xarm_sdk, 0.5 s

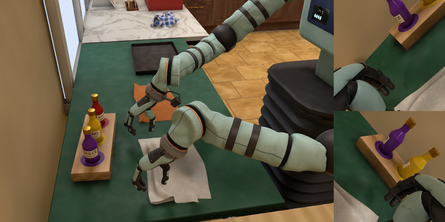R 572 -46 53, -5 0 -100, 100 2 -5, 38, tips 12 14 105, 18 64 105, 3 65 105. L 566 171 52, -6 0 -100, -100 -2 6, 38, tips 13 -14 105, 18 -65 105, 3 -64 105. Base. Camera 622 687 604, -14 -82 -55, -99 17 0
right.set_servo_cartesian([571.7, -46.3, 52.5, -177.1, 0.2, 91.0])
right.set_gripper_position(402)
right.move_thumb(12.5, 13.7, 104.7)
right.move_index(17.6, 64.2, 104.9)
right.move_middle(3.1, 64.6, 105.2)
left.set_servo_cartesian([565.9, 170.9, 51.6, 176.7, -0.1, -88.9])
left.set_gripper_position(399)
left.move_thumb(12.6, -14.1, 104.6)
left.move_index(17.8, -64.7, 105.4)
left.move_middle(3.1, -64.3, 105.4)
base.move(0.0, 0.0, 0.0)

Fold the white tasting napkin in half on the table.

right.set_servo_cartesian([572.0, -46.1, 66.9, -180.1, 0.3, 91.5])
right.move_thumb(12.8, 13.1, 104.7)
right.move_index(17.6, 64.3, 104.9)
right.move_middle(3.1, 64.0, 105.1)
left.set_servo_cartesian([566.6, 171.1, 65.7, 180.1, 0.1, -88.5])
left.move_thumb(12.7, -13.6, 104.5)
left.move_index(18.0, -64.5, 105.3)
left.move_middle(3.1, -64.2, 105.7)
